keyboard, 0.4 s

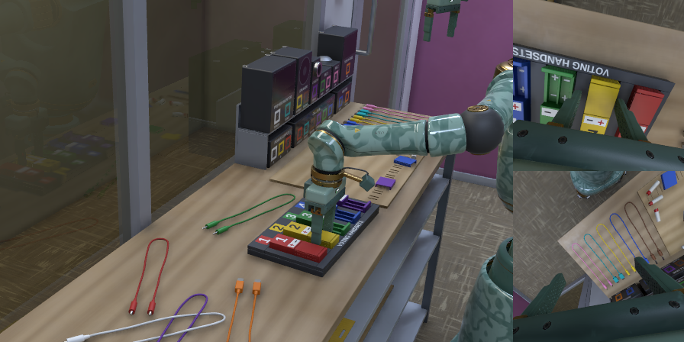R 575 445 2094, 0 100 0, -76 0 -65, 110. L 171 715 1312, 0 100 0, -48 0 -88, 53. Base. Camera 1555, 2 40 92, 100 -4 0

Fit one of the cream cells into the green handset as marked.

L> d4 r20 w20
